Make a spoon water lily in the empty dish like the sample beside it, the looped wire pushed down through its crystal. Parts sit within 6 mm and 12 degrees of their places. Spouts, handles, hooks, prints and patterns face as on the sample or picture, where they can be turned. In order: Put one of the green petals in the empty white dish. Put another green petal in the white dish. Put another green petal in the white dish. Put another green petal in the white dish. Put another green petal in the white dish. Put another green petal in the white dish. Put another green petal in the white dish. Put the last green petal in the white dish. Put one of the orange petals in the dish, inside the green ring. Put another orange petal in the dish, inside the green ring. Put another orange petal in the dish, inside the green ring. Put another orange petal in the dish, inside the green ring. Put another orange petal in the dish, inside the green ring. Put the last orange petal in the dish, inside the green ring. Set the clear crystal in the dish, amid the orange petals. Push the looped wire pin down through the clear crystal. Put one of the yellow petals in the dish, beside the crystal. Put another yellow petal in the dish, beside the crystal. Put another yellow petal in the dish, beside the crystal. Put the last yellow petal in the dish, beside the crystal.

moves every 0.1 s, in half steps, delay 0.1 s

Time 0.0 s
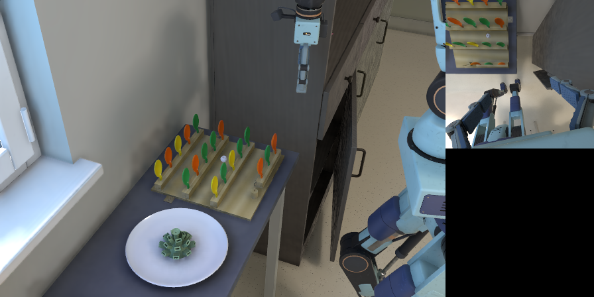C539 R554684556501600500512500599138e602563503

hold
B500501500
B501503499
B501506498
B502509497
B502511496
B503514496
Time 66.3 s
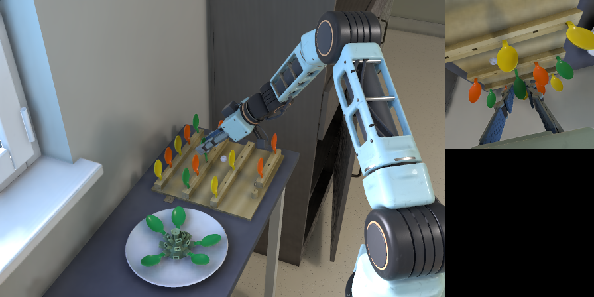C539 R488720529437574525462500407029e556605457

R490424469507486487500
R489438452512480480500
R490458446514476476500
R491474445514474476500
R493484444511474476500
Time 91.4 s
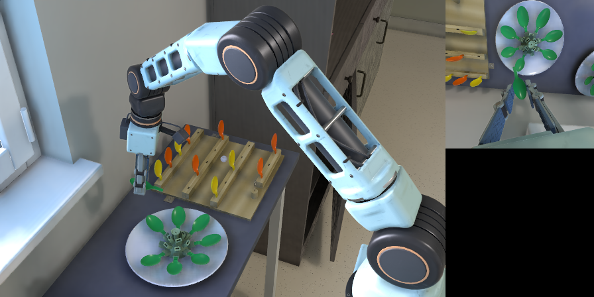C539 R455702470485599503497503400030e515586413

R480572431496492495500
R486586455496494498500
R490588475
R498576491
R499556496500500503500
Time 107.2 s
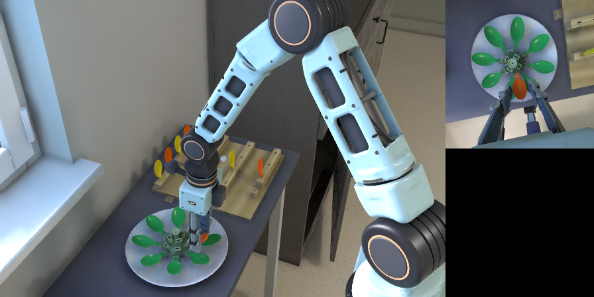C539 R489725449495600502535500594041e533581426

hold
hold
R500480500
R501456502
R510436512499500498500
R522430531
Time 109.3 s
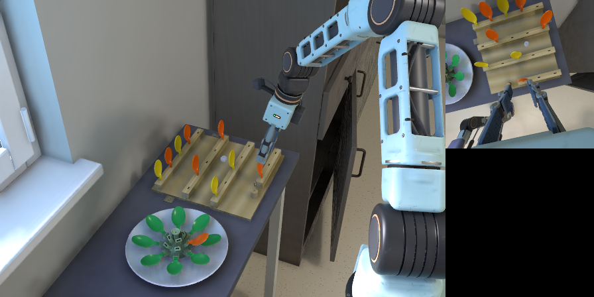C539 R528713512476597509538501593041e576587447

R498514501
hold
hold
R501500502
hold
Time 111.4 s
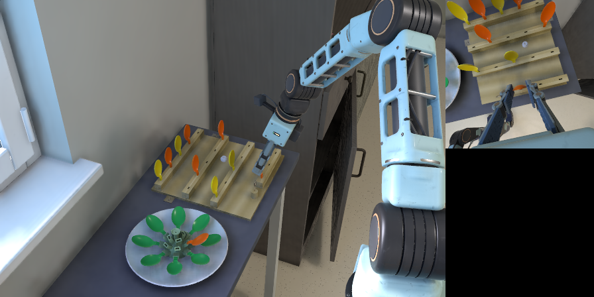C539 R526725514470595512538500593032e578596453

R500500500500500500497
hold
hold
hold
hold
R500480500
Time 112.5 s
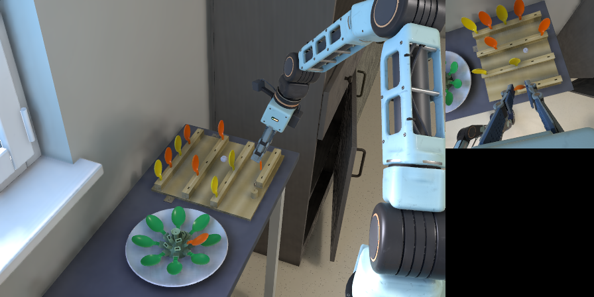C539 R524712514471595512540501592029e576588447

R443456464481526490500e441480478
R442476460481528487500e441492488
R444492460481528487500e440500492
R443496461484528487500
R442500460484530487500
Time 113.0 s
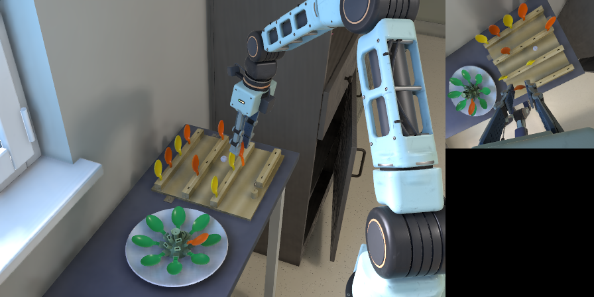C539 R512702505482598503559508580029e560583441

R443500459486530489500
R442500457486530489500
R440500458486530489500
R440502458486530489500
R439502457487530487500
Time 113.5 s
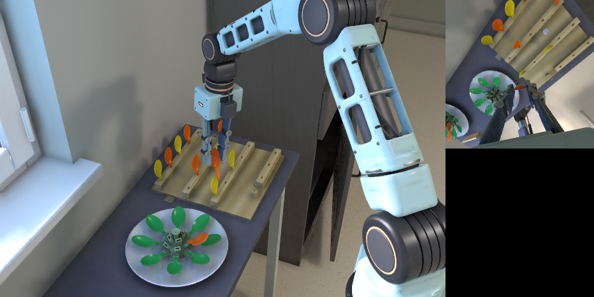C539 R494701493494599491582510556029e545586440

R441500456488530489500
R439502457488532489500
R443516459486530489500
R446532462483528488500
R456554469481522490500
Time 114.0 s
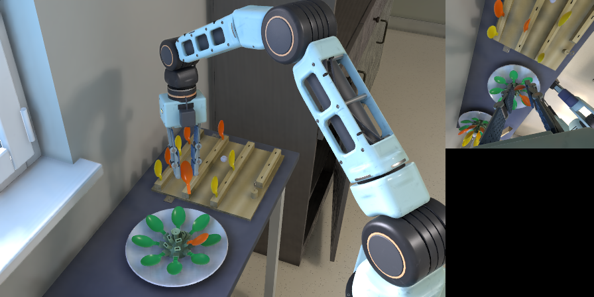C539 R478702481502598479595504529029e531594439

R470570478480514491500
R486568489485508494500
R493554495490504498500
R499528498494500499500
R500512500
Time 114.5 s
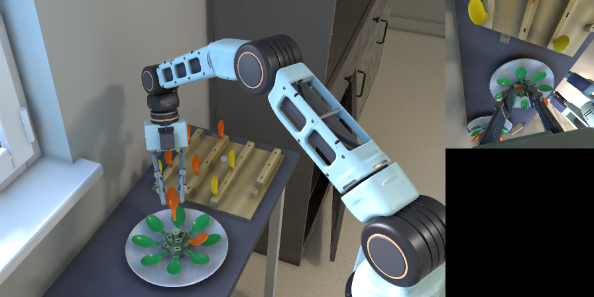C539 R471717475506593465599499517029e521612445

R500504500498500501500
R500500500
hold
hold
hold
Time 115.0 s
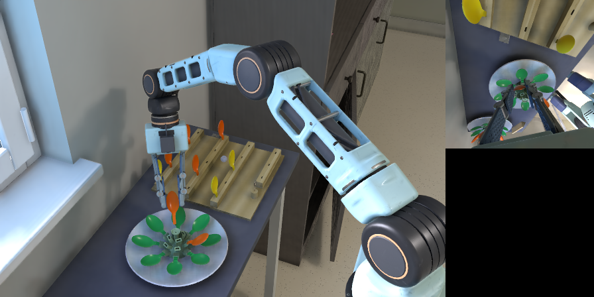C539 R471720475506592462599500517029e521614446

R502506496
R502510493
R501510492
R501508492
R502508493
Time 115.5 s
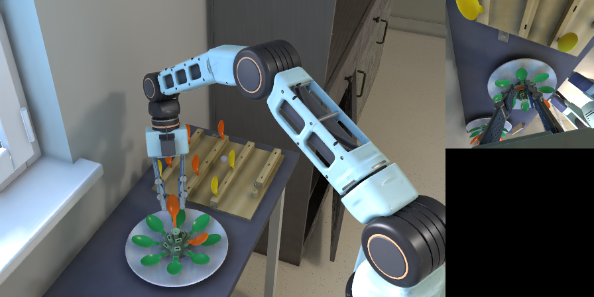C539 R471722474506592462599500517029e521614446

R502506493
R501508492
R500510490
R501510492
R502510490
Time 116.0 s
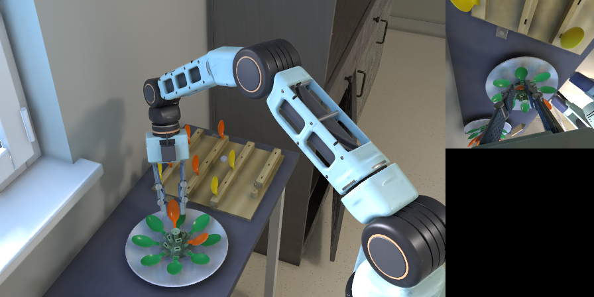C539 R471724472506592462599500517029e521614446

hold
hold
R500502500498500501511
hold
hold
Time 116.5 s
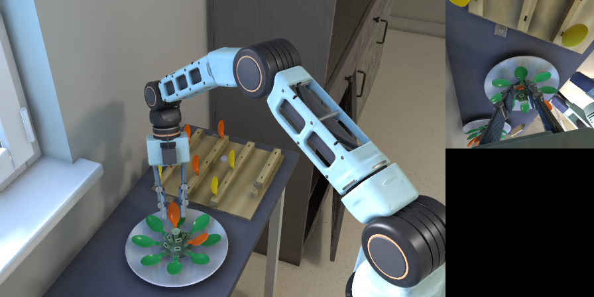C539 R471725471506592462599501517034e521613446

hold
hold
R500500500
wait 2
R500480500504500499500
R501456502511498501500
R507436515517494505500
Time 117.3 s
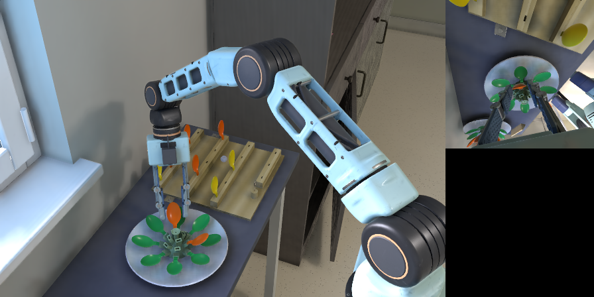C539 R471724471506593463599500517040e521612445

R514430533519490508500e533438481
R522444559517482512500e540456496
R532464580517474515500
R536482592517470515500
R536492592516470513500
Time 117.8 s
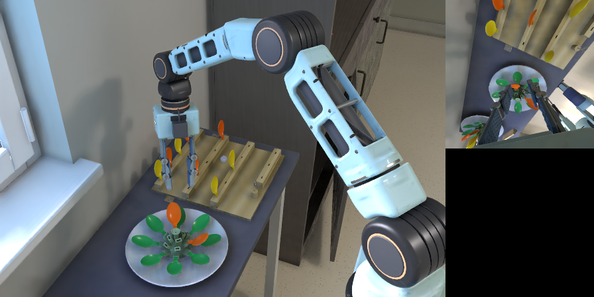C539 R476709483501598480595506531040e530598442

R537496596514468511500
R537500596513468513500
R539502595514468511500
R539500595514468511500
R537500596516468513500
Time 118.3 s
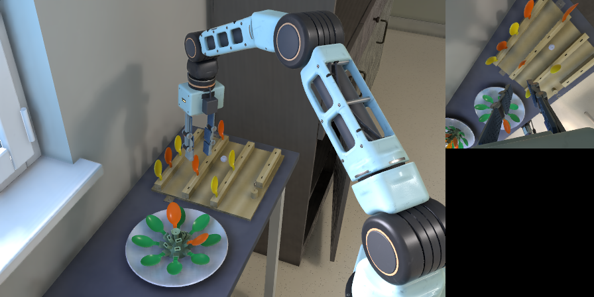C539 R486708509493599492580511558040e539602450

R537500596517468512500
R537498593517470512500
R536500592516470510500
R537506593519470510500
R534512589520470512500
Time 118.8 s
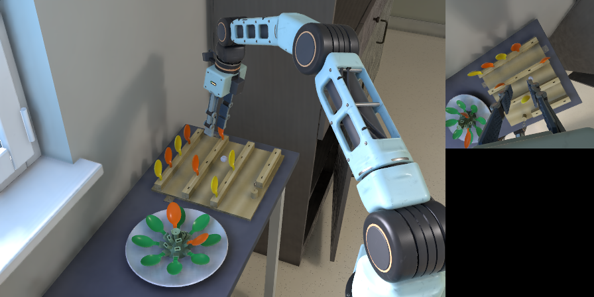C539 R496707535482598502558509581040e548613459

R526520579520474515500
R517534566518480519500
R507540541515488519500
R501538520513496516500
R497524505506500511500
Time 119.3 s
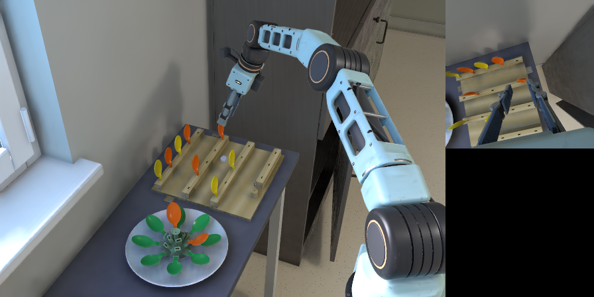C539 R503715554467594512538501592040e557627466

R498512501502500506500
hold
hold
hold
hold
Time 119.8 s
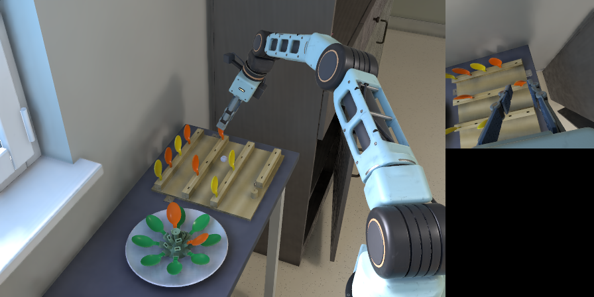C539 R502718555462591515538501593040e560627467

hold
R494516502
R487530506
R484534505
R488528504
R494518502
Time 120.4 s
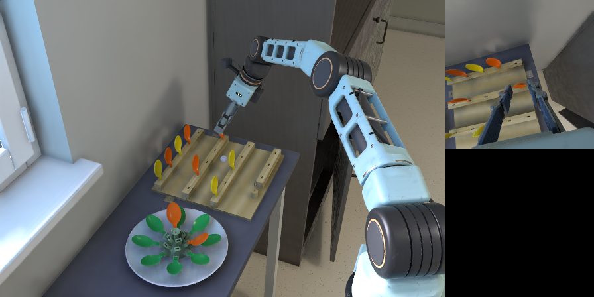C539 R501722556462591515538501592040e558632468

hold
hold
R500498500500500500489
hold
hold
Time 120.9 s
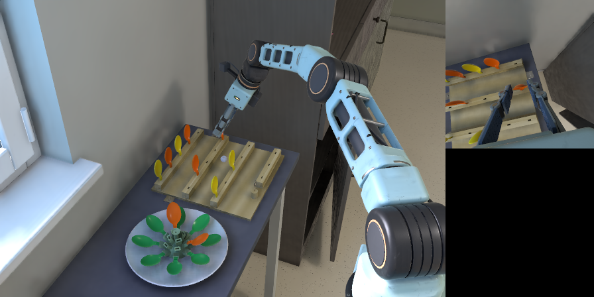C539 R499725556462591515538501592039e557635468

hold
hold
hold
R498480501
R496456501
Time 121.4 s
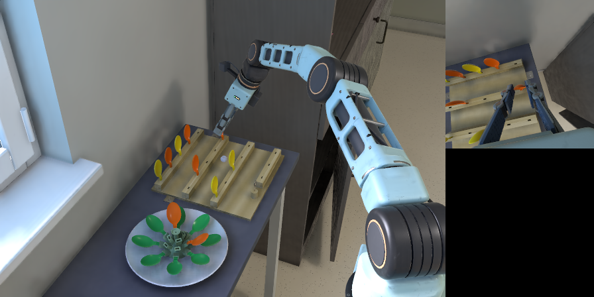C539 R499725556462591515538501592030e557635468

R492428494499500498500
R485416481498500494500
R472420456496500488500
R462440428493498485500
R456462412492498481500e470426463
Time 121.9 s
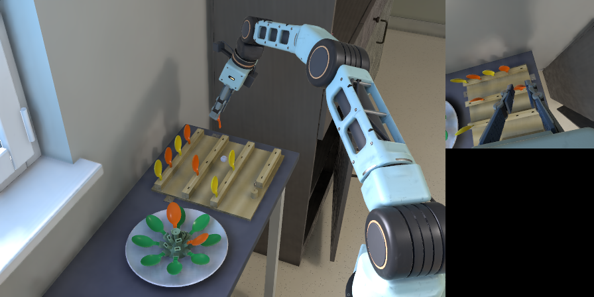C539 R497709554464592514538501592030e555621464

R456478405492500478500
R453492401491500479500
R455498400491498479500
R456500402491498479500
R452500400492500481500
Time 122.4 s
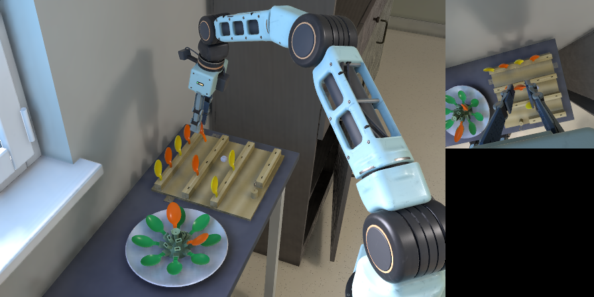C539 R485701528482598507538500593030e543604453

R453502401493500482500
R453500399492498484500
R455500400492498484500
R455500400493498485500
R453502399493500485500
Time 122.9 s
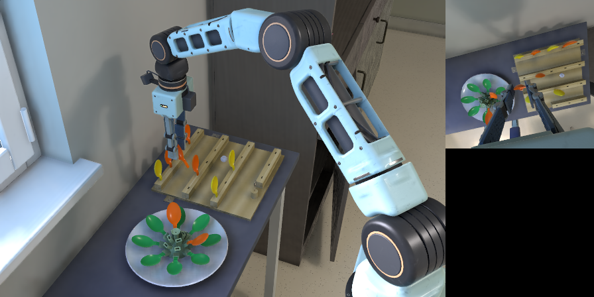C539 R471701498501600500536499593030e530598442

R452502400494500487500
R453510401494498487500
R457522406493498485500
R464548421492500484500
R472570440492500484500e448566499
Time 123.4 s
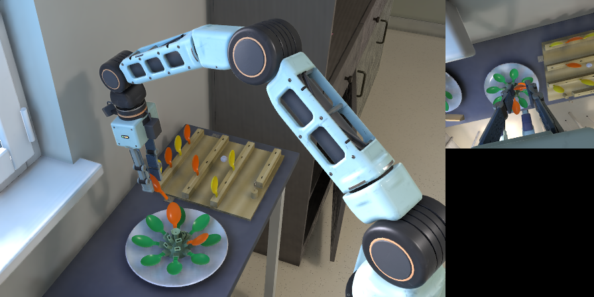C539 R459703471515599495535499594030e517599432

R484570464491500486500
R494556487495500491500
R500534497
R500516500499500498500
hold
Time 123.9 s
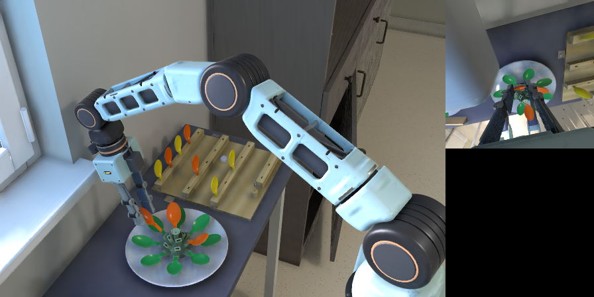C539 R455719462526596490535500594030e507614432

hold
hold
hold
hold
R504504499
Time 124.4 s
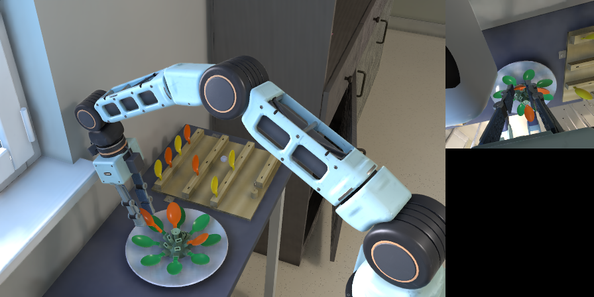C539 R455720462526596490535500594030e507615432

R509508498498502501500
R509508498
R506508498
R506508498
R506506498
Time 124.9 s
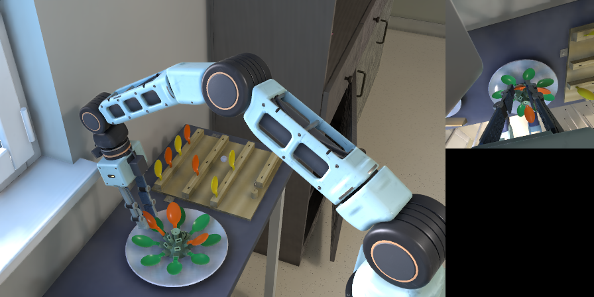C539 R456721461525596489536501593030e508614433

R509508498
R509510498
R510510497
R507508496
R506506498
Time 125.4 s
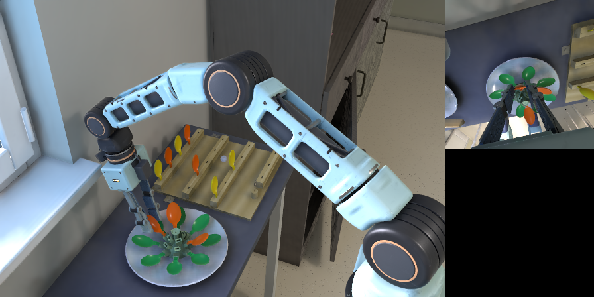C539 R459724461526596489536501593030e509613433

hold
hold
R502502499500500500510
hold
hold
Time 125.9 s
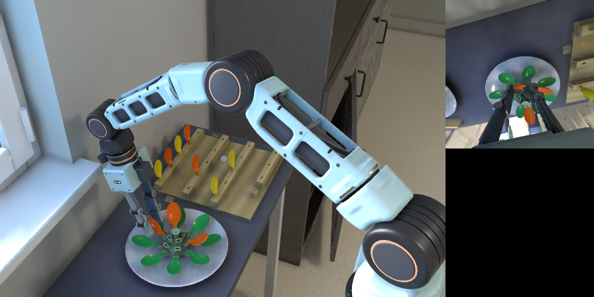C539 R459725460525596489536501593038e509612433

hold
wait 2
R498480501501500502500
R500458503502500506500
R507436512504500512500
R514428530507500518500
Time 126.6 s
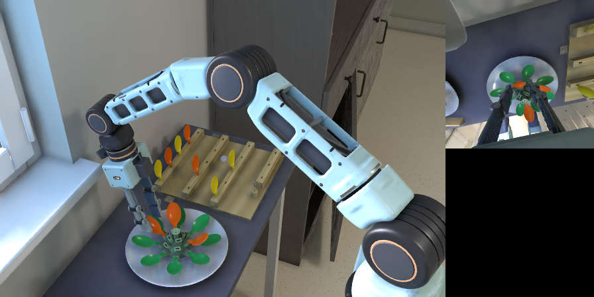C539 R459720461523597490536501593040e511608432

R528444557508500519500
R540466581508502519500
R546486594508502519500
R546496594507502518500
R547500593507500518500
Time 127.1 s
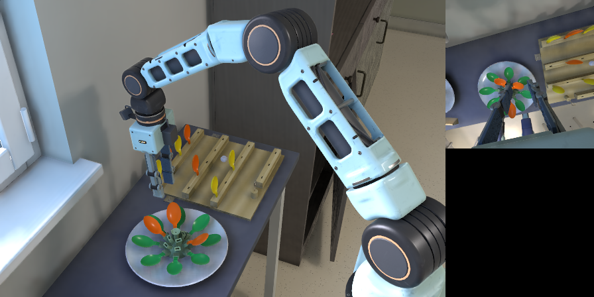C539 R467708478505600497537500593040e526594435

R549500595508500516500
R549500595510502518500e557504539
R546502594508502519500
R542516590509502521500
R532530574511500522500
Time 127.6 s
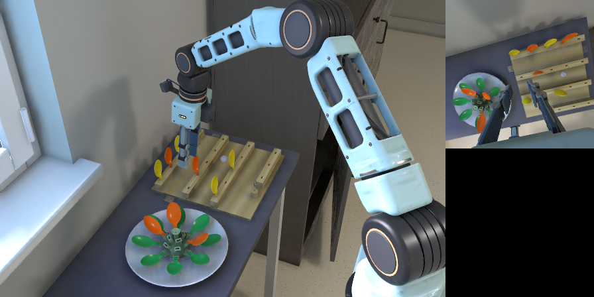C539 R479708501490599504538500593040e541595446

R518540547509500521500
R506542523507502518500
R499530508506500511500
R498516501504500505500
hold
